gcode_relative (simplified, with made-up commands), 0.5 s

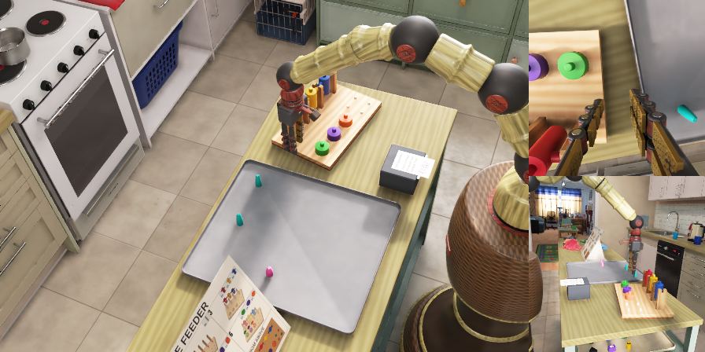R 647 -315 103, 0 0 -100, 52 85 -1, 38. Base. Camera 557 1012 1580, 9 -63 -77, -100 -6 -7

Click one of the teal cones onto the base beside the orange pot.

G91 G1 X89.0 Y69.3 Z-12.1
